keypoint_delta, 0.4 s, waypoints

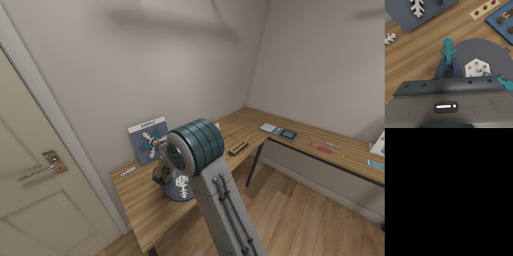R -155 623 511, -13 74 66, 98 0 19, 17. Base. Head -1 31. Camera 1502, 0 51 86, 100 0 0

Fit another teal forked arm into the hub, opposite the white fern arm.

R581515529516500503483501497 B500500500
